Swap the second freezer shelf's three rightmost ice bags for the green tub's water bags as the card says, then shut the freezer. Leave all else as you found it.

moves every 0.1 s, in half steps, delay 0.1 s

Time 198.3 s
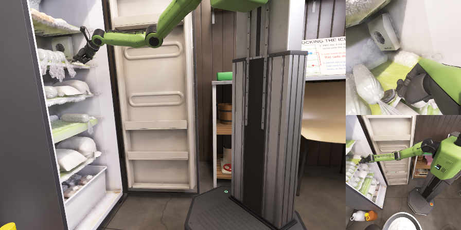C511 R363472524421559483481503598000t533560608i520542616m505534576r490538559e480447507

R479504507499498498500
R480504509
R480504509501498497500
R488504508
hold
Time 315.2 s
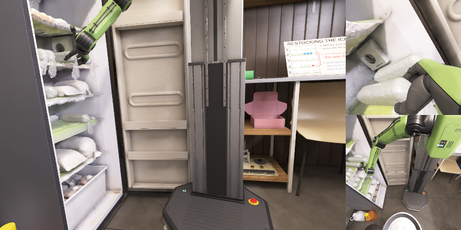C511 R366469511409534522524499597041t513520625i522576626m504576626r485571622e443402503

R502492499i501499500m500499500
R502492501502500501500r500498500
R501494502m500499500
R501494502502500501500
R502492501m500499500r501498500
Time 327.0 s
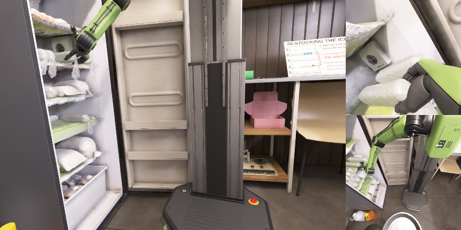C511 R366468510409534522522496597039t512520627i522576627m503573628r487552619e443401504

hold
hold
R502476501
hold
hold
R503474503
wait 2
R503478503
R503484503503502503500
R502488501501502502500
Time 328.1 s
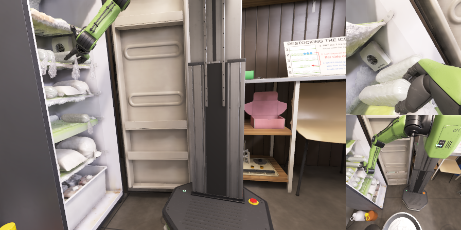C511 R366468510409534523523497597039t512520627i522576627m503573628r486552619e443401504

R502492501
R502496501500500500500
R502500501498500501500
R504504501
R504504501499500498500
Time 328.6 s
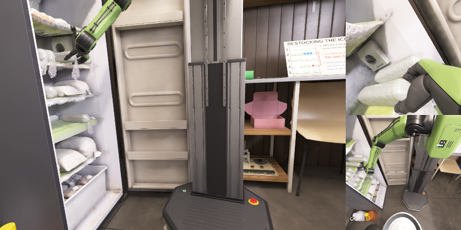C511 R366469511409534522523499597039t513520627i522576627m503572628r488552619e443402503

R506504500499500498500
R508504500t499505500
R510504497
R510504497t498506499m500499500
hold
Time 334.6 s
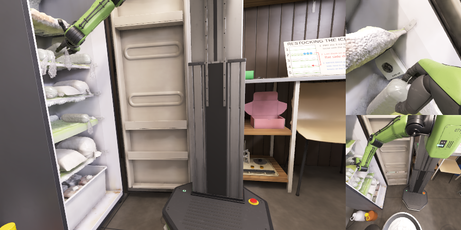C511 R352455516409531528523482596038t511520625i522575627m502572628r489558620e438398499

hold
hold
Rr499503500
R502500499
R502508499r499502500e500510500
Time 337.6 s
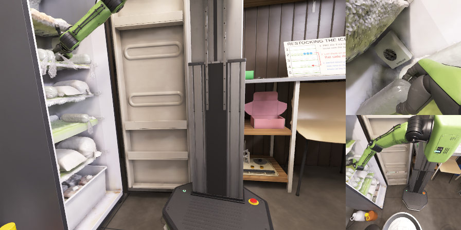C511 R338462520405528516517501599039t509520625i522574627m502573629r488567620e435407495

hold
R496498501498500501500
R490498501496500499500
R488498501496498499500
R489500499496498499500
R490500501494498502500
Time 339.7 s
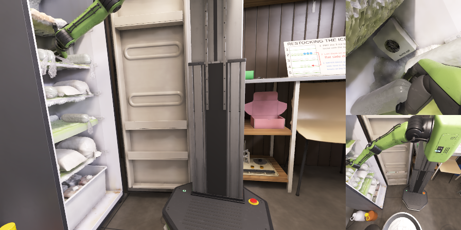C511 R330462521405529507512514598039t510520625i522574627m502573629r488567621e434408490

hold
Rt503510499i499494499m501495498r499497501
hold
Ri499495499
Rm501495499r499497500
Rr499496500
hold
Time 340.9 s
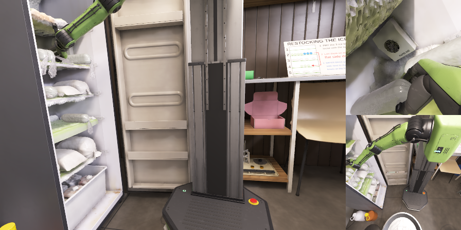C511 R330462521404528508512514598038t510520625i522574627m503572628r486563622e433408491

hold
R510498497504502499500
R520498496510506499500
R526496497513506500500
R526494497511506501500
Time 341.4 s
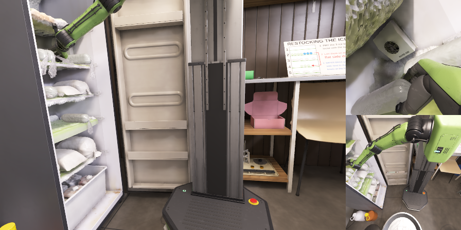C511 R332462520405528512515509599038t510520625i522574627m503572628r486563622e434408493

R526494497511506501500
R524496497511506501500
R524496497509506502500
R526496497508506500500
R531500493510506499500
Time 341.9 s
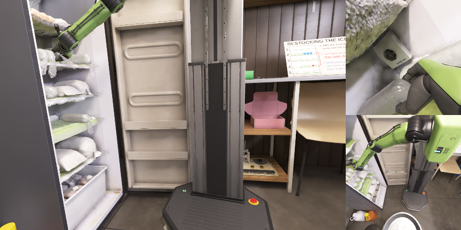C511 R338461520405526518519500598038t510520625i522574627m503572628r486562622e435406495

R536502489510504499500
R538506489510502499500
R538506489510500499500
R538506489508500500500
R538504489508500500500
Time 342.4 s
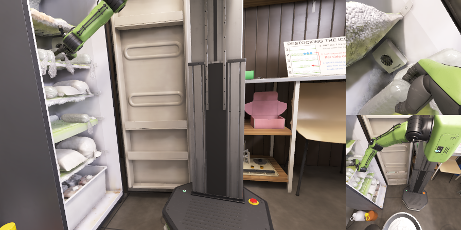C511 R348462518406526522521491597038t511520626i522574627m503572628r486562622e437405499

R538504489506500498500r500499500
R536504489506500498500r500498500
R525502493
Rr500498499
hold
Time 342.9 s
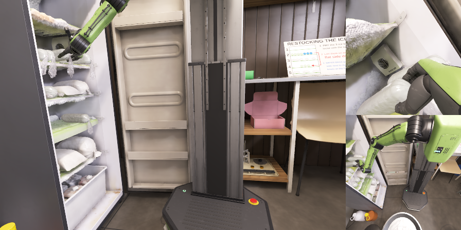C511 R356464515406526523521487597038t511520626i522574627m503572628r486561622e438404502

hold
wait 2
R499488498e500490500
R499472498e500474500
R502458499e500460500
R504454499e500456500
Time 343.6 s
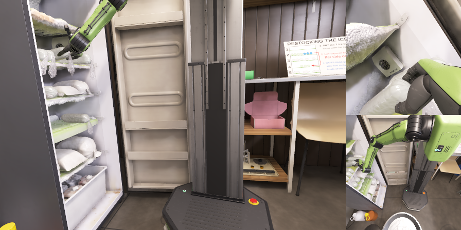C511 R355459515406526523521487597038t511519626i522574627m503572628r486560621e438400502

R504462501e500464500
R502480499
hold
hold
hold
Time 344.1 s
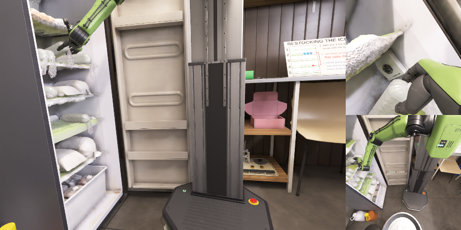C511 R355455515406526523521487597038t511519626i522574627m503572628r486560621e438395502

R502496499
hold
R508500498
R518510491499502496500
R527518486498502494500
R530518483498502494500
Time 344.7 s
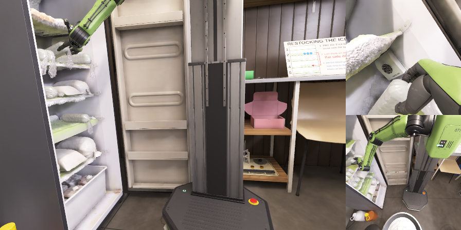C511 R358456514407527524521487597038t511519626i522574627m503572628r486560621e439396502

R529518485496502495500
R525520486495502497500
R519518488491502498500
R515518487492500500500
R515518487492500500500
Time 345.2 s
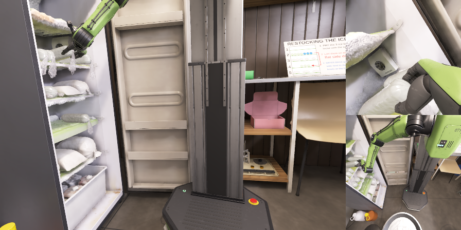C511 R364461511408531524523491597038t512519626i521574627m503572628r486560621e441399503

R516520489491500498500
R512514490491500498500
hold
R503504497
hold
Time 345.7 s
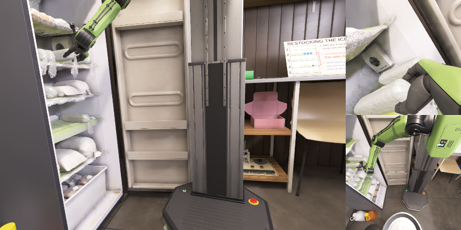C511 R366465509408533522523496597038t512520626i522574627m503572628r486560621e442400503

hold
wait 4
Rt499492499i500505500m500504500r502496498
Rt499490499
Rt499490499i499506500
Rt499490499i500505500m500504500
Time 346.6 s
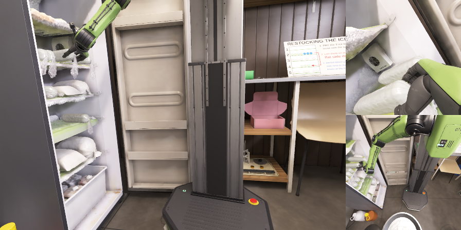C511 R366465509408533522523497597051t510511625i521578627m503575628r487558620e442400503

Ri500504500m500502500r500498500
Rt501498500
R500502500t501503501i500501500
Rt501505501
Rt500506501
Rt501509500
R500500500
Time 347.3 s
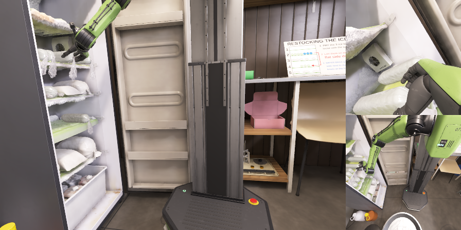C511 R366465509408533522522497597056t511508625i521582627m503577628r487557621e442400503

hold
Rt500505500
Rt500501500r500499500
Rt500499500i500501500m500501500r500501500
Rt500499500i500499500
Ri500498500
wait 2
R494506495496494499500
R490512493491488498500
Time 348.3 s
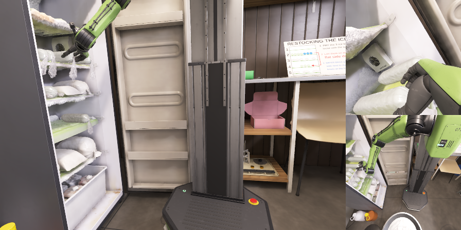C511 R366465509408533522522497597058t511506625i521580627m503578628r487559621e442400503

R484512494491488498500t500501500
R478510496493490498500t500503500
R474508497496494499500t500505500
R474506497496498499500t500505500r501497499
R477506500496500499500
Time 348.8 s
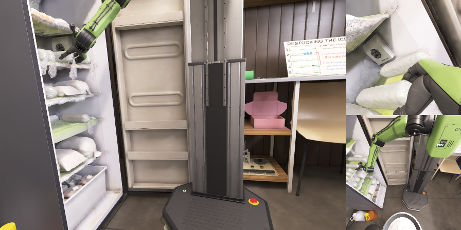C511 R361468508407536512514503599054t511510625i521580627m503578628r487561621e441400503

R480504504
R488502503498500499500r500497499
Rr500497499
Rm499501500
hold
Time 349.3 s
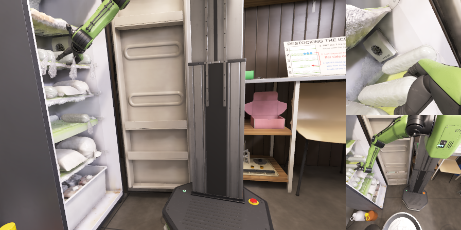C511 R358469508408536512514504599052t511512625i521580627m504578628r487558620e441401502

hold
Rm499502500
hold
hold
hold
hold
Rm498502501
hold
Rr501499500
hold
hold
hold
hold
Rr500498499
hold
hold
hold
hold
hold
hold
hold
hold
hold
hold
Rr501498499
Rm498503501
hold
hold
Rm498503500
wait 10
Rr500497499
Rr500506500
Rr501508500
Rr503509500
Rm499503501r503509500
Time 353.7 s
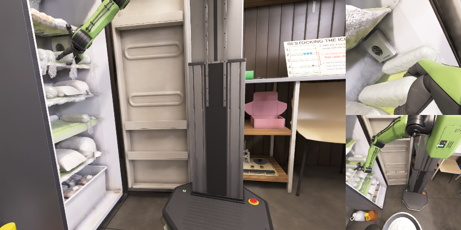C511 R358469508408536512514504599052t511512625i521580627m503579628r488565621e441401502

Rr501510500
Rr499511500
Rr498511500
Rr498511500
hold
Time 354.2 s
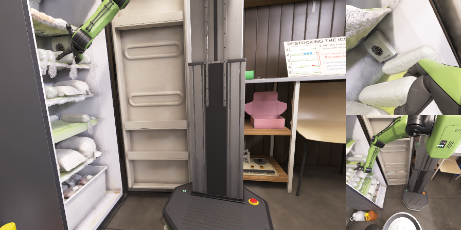C511 R358469508408536512514504599053t511512625i521580627m503580628r488580621e441401502

hold
R500500500t504505500i500492499m501487497r500495501
R500496500502500499500
R498494501i500491499m501488497
R499492498t501505499i500493499m500497498r500495500
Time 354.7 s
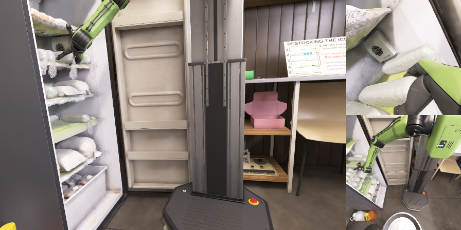C511 R358469508408536512514503599041t514516625i521574626m504571626r488581622e441400502

R499492498500500500500t501506499i500495499m500496498r500491500
R499492498t502521495i499489497m501492497r500485500
R501494498502500501500t505533490i499481494m501488496
R501492498t505537488i499479494m501487496
R501492498502500501500i500478494m501485496r500497500
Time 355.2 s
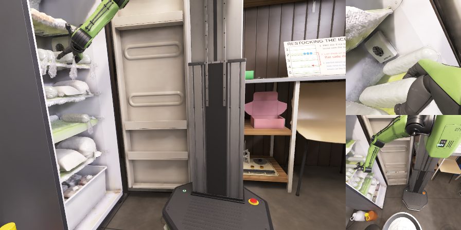C511 R358468508408537513514503599037t513519624i520572625m504570625r488566622e441400502

R501490498t506536488m501485495r500494498
R501490498
R501488498503498503500i500477493
R501486498
hold
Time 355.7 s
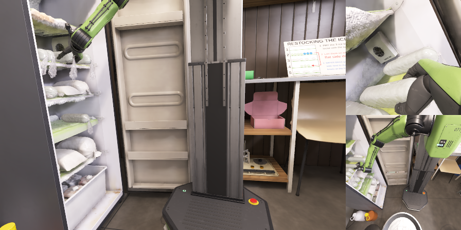C511 R358468508408537512514502599037t512519624i521572625m504570626r487565622e441399502

hold
R501488498t503519496i500489498m500493498r501497499
R501492498501500502500t501500500i499500500m500499500r501500500
R501494498t500499500i500502500m500501500r500502500
R503498497t501498500i500503500m501503500r500503500
R501504498498500501500t501497500i500504500m501504500r500503500
R502508499t502494500i500507500m501508499r501506499
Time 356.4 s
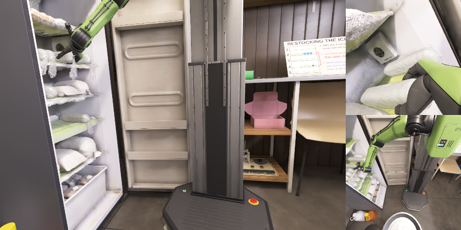C511 R358467508408536513515503599044t512516624i521575626m504574626r487569622e441400501

Rt502492500i500509500m500511499r501515499
R502504499t502495500i500506500m500508499r501513500
Rt502499500m500503500r500509500
hold
hold
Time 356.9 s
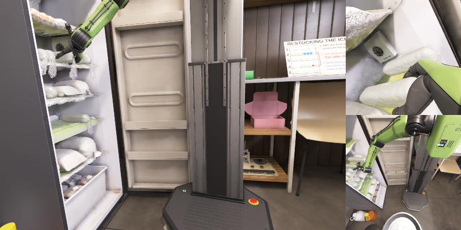C511 R358468508408536512515504599058t515510624i521583626m504583625r488583622e441400501

R510504497500500500500
R517506495
R524506495
R524504495498500501500
R521506494
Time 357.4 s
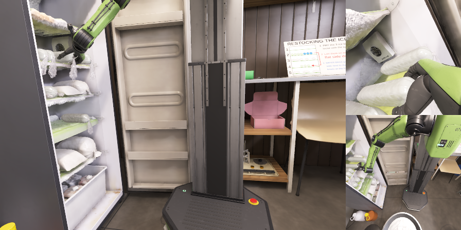C511 R362469507408537512515504599057t515510624i521583626m504583626r487583622e442400503

R519506494
R519504494
R519504494
hold
R506502498
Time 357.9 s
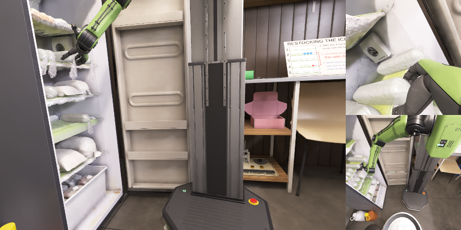C511 R366470506408537512515505599057t515510624i521583626m504583626r487583622e443400504

R502500499
hold
Rr500496500
Rr498498501
Rr498495500
R500500500r499495499
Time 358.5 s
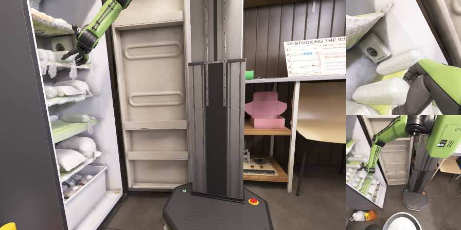C511 R367470506408537512515505599058t515510624i521583626m504583626r486581622e443400504

Rr499494499
Rr499495499
Rr500495499
Rr500495499
Rr501495499
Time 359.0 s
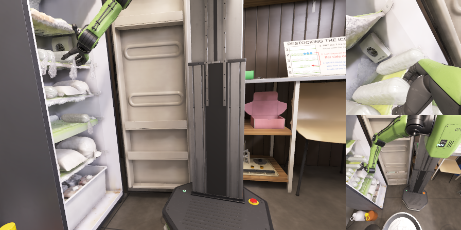C511 R366470506408537512515505599058t515510624i521583626m504583626r485571620e443400504

Rr501495499
Rr501495499
Rr500495499
Rr500496499
Rr500496499
